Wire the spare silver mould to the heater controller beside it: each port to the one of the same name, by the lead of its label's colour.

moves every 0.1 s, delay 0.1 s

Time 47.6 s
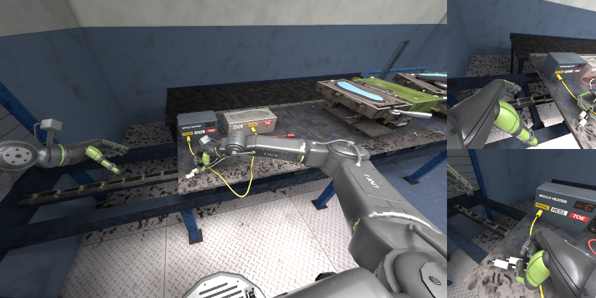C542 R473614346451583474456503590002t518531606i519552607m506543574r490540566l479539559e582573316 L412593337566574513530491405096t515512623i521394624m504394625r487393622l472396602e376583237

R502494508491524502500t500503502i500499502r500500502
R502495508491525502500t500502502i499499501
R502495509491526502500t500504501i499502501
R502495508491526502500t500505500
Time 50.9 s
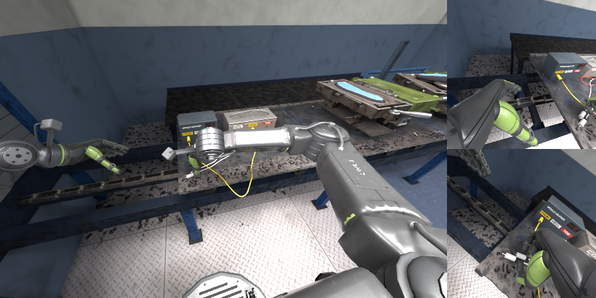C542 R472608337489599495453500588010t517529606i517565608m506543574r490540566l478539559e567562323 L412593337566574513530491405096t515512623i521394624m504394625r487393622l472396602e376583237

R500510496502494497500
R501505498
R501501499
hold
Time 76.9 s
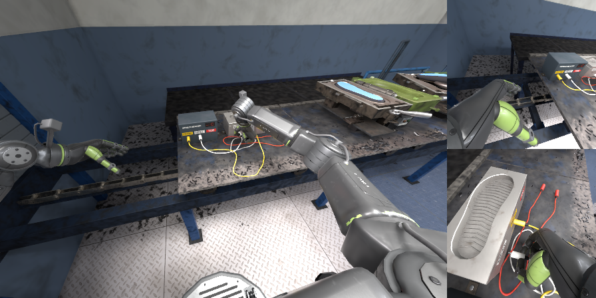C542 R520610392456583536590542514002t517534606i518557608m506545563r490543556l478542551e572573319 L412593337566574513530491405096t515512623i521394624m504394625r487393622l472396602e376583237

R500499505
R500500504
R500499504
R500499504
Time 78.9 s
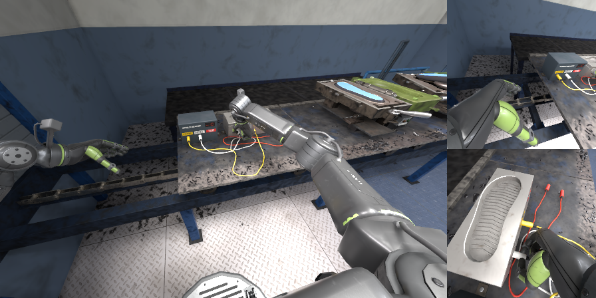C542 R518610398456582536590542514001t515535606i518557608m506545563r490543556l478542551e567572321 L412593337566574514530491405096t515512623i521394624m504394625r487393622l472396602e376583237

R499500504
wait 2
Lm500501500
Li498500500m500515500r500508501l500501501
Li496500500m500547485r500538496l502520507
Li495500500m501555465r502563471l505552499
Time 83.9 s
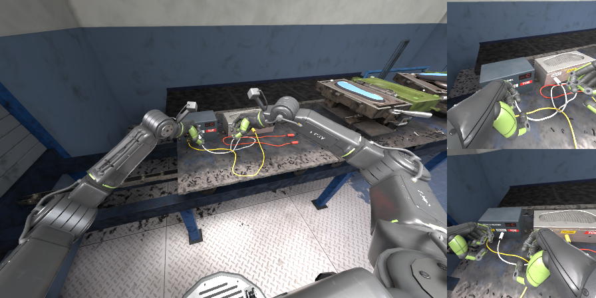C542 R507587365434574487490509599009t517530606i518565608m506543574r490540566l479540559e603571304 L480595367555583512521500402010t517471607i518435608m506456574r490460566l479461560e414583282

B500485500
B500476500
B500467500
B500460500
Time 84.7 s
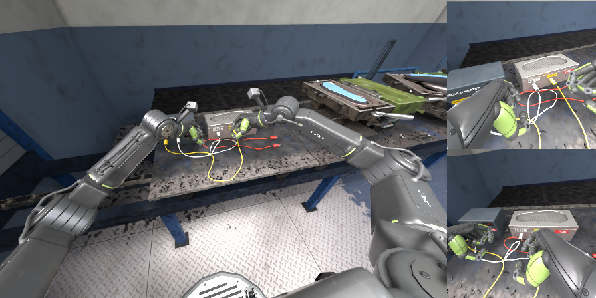C542 R508587364434574487490509599009t517530606i518565608m506543574r490540566l479540559e600570302 L480595367555583512521500402010t517471607i518435608m506456574r490460566l479461560e411583280

B498438500
B498436500
B499433502
B498433501
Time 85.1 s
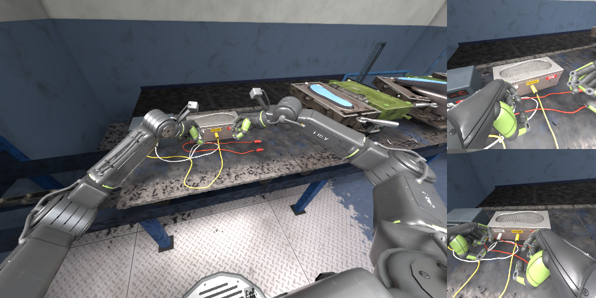C543 R511587362435575486490509599009t517530606i518565608m506543574r490540566l479540559e608570296 L483597365556582511522499402010t517471607i518435608m506456574r490460566l479461560e418583277

B492431496
B491435503
B497445502
B500449499
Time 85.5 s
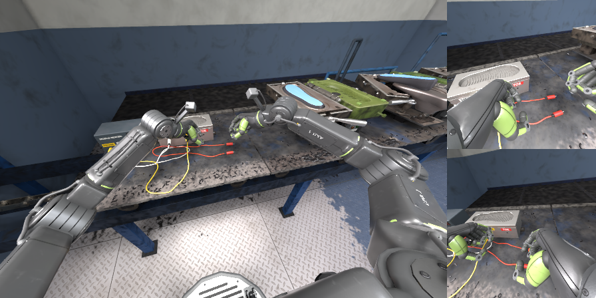C542 R506587364434574486490509599009t517530606i518565608m506543574r490540566l479540559e598570303 L478596367554583512521500402010t517471607i518435608m506456574r490460566l479461560e409583280

B501453497
B501458498
B501464498
B501470499
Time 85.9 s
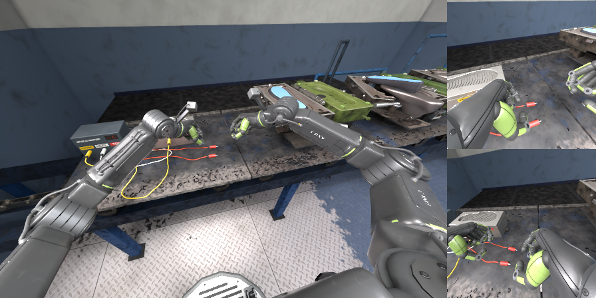C542 R507587364434574487490509599009t517530606i518565608m506543574r490540566l479540559e599570302 L479595367554583512521500402010t517471607i518435608m506456574r490460566l479461560e410583280

B500478500
B500484501
hold
hold
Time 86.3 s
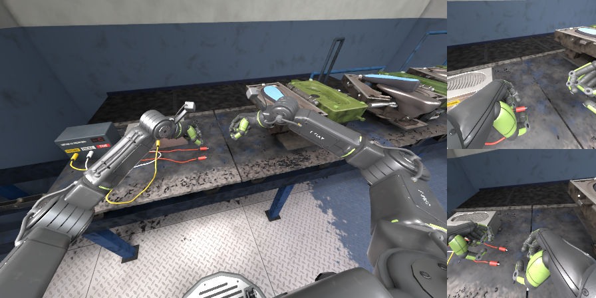C543 R506588362434574486490509599009t517530606i518565608m506543574r490540566l479540559e600570300 L478596364554583511521500402010t517471607i518435608m506456574r490460566l479461560e409583276

hold
hold
hold
hold
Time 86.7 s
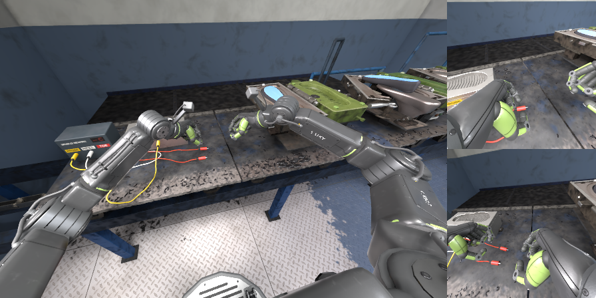C543 R505587361434574487490509599009t517530606i518565608m506543574r490540566l479540559e601570300 L478595364555583512521500402010t517471607i518435608m506456574r490460566l479461560e410584276

hold
hold
hold
R499500498 L498504501
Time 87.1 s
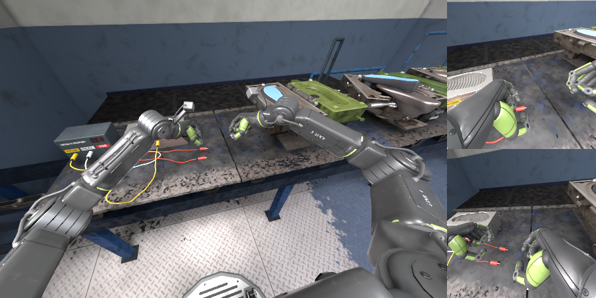C543 R506587361434574487490509599009t517530606i518565608m506543574r490540566l479540559e601570300 L478595364554583512521500402010t517471607i518435608m506456574r490460566l479461560e409584276

L496510505
L495518510
L494525512501500500500
L494529511
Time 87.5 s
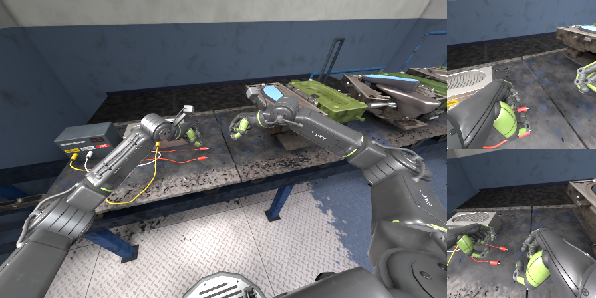C543 R506587361434574487490509599009t517530606i518565608m506543574r490540566l479540559e601570300 L477599366554583512521500402010t517471607i518435608m506456574r490460566l479461560e410585276

L495527507
L497521503
L499513500
L499506498
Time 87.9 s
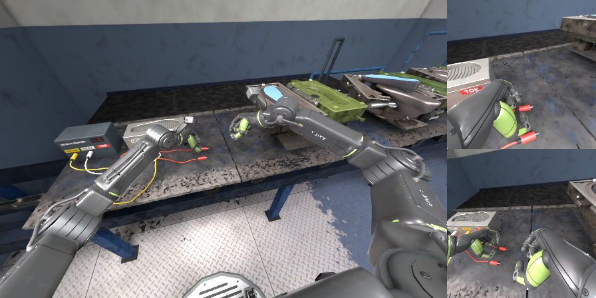C543 R506587361434574487490509599009t517530606i518565608m506543574r490540566l479540559e601570300 L475611371554583512521501402010t517471607i518435608m506456574r490460566l479461560e412589275

hold
hold
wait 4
L499500497
hold
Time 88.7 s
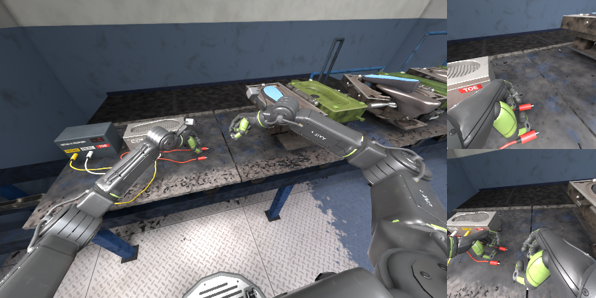C543 R506587361434574487490509599009t517530606i518565608m506543574r490540566l479540559e601570300 L475612370554583512521501402010t517471607i518435608m506456574r490460566l479461560e412590275

L499500497
hold
hold
L499502501
L500506503
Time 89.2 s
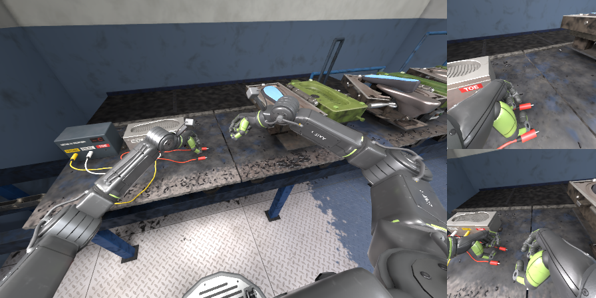C543 R506587361434574487490509599009t517530606i518565608m506543574r490540566l479540559e601570300 L475612370554583512521501402010t517471607i518435608m506456574r490460566l479461560e412590274

L501510505
L501512505
L501511503
L500510500
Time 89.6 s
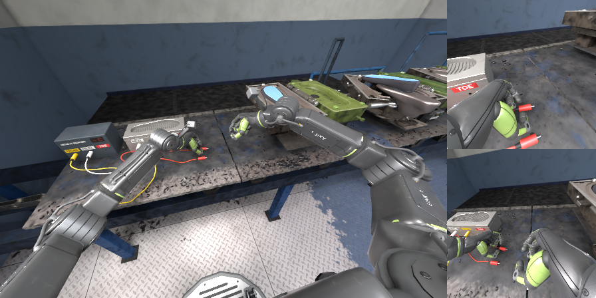C543 R506587361434574487490509599009t517530606i518565608m506543574r490540566l479540559e601570300 L475616373554583512521501402010t517471607i518435608m506456574r490460566l479461560e414591275

L499507499
L499505498
hold
hold
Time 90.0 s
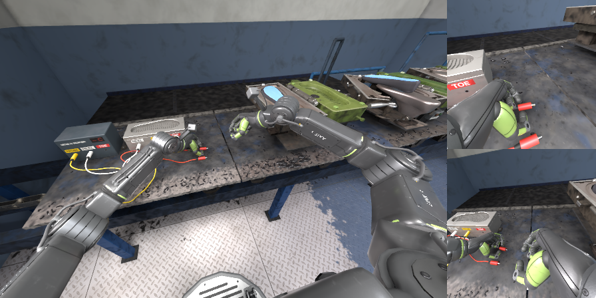C543 R506587361434574487490509599009t517530606i518565608m506543574r490540566l479540559e601570300 L475619373554583512521501402010t517471607i518435608m506456574r490460566l479461560e415592275

hold
L499502498500499499500l500501500
hold
Lt500495500i500505500
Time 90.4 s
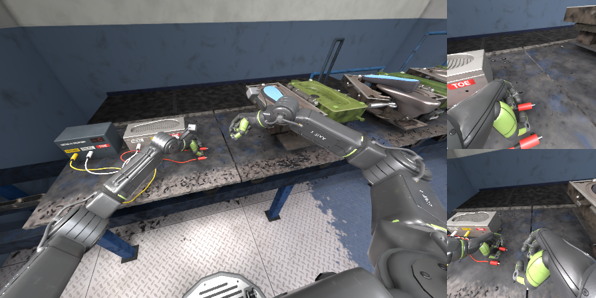C543 R506587361434574487490509599009t517530606i518565608m506543574r490540566l479540559e601570300 L475619374554583513521501402010t517471607i518435608m506456574r490460566l479461560e415592275

L500501498
Li500505500
Li501505500
Li501505500
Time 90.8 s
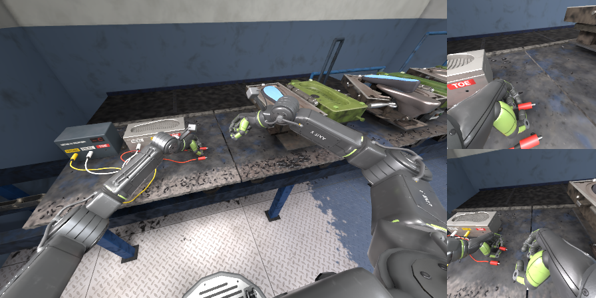C543 R506587361434574487490509599009t517530606i518565608m506543574r490540566l479540559e601570300 L475619374554583513522501402004t517467607i518439608m506456574r490460566l479461560e415592275

Lt501501499i501502499
Lt501495497i501507497m500500498r500500498l500499498
Lt502490495i502510494m500500497r500500497l501500497
Lt501489495i501511494m500500497l501500497
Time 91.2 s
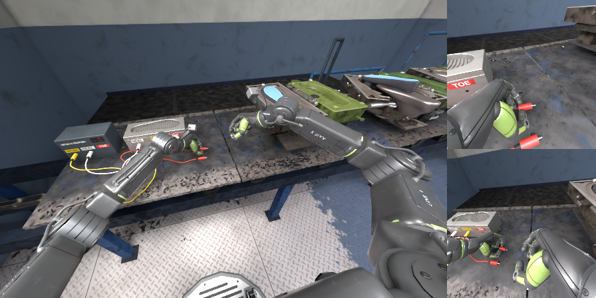C543 R506587361434574487490509599009t517530606i518565608m506543574r490540566l479540559e601570300 L475619374554583513522501402002t517467606i519442608m506456573r490460565l479461559e416592275

L500499497t501489495m500500497r500500497l501500497
L499495497i502510495m500500497r500500497
L498490498500498499500m500500497l500500498
L497486498499494498500m500500497r499500497l500500498
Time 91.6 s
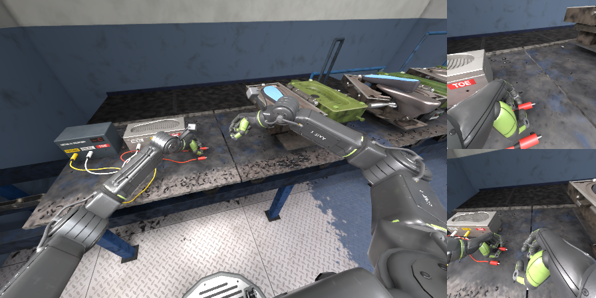C543 R506587361434574487490509599009t517530606i518565608m506543574r490540566l479540559e601570300 L475619373554583513522501402001t518466606i518443607m506456569r491460562l479461555e415592275

L495486496497490497500e506493507
L493488494495485495500t501489494m500500497r500499497l500499498e506495506
L491491493494480494500e508498505
L490493493494478494500m500500497r500499498l500499498
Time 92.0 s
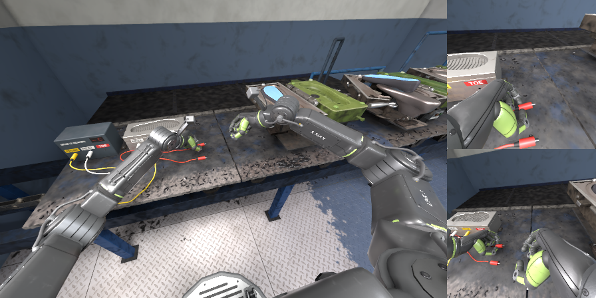C543 R506587361434574487490509599009t517530606i518565608m506543574r490540566l479540559e601570300 L473612372556581518539494408001t518466606i519443608m506456566r490460558l479460553e414591275

L490493493493477493500
L491493493493476493500
L490494492493476493500m500499499r500499499l500499499
L491494493493478493500
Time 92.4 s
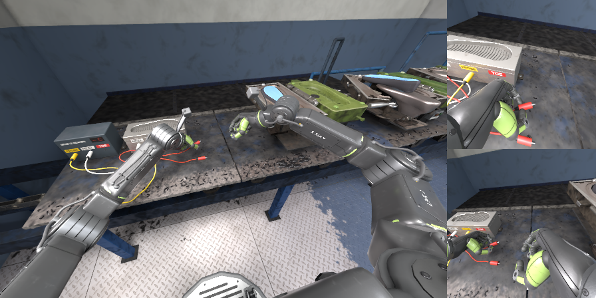C543 R506587361434574487490509599009t517530606i518565608m506543574r490540566l479540559e601570300 L469610371556578529564482425001t518466606i519443608m506456563r490459557l479460551e416592275

L492495494494481494500
L494495495496485496500r499499499
L496497496497490497500
L498498497498494498500
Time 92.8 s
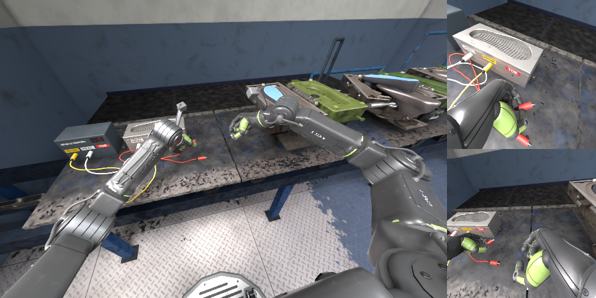C543 R506587361434574487490509599009t517530606i518565608m506543574r490540566l479540559e601570300 L466607369552576539581469450002t518466606i519443608m506455563r490458556l478459551e419592276

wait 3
L499500498
hold
hold
L497501498499497499500
